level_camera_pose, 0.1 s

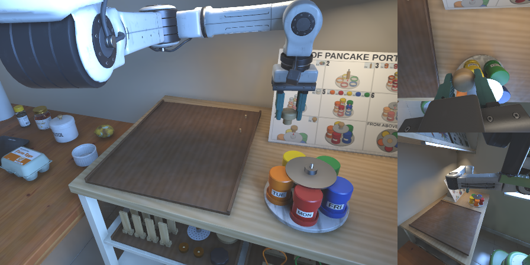R 211 349 621, 0 100 0, 99 0 -15, 38. Base. Camera 531, -3 54 84, 100 5 0
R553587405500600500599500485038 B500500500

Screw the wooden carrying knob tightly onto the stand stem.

R555587394500600500600500501000
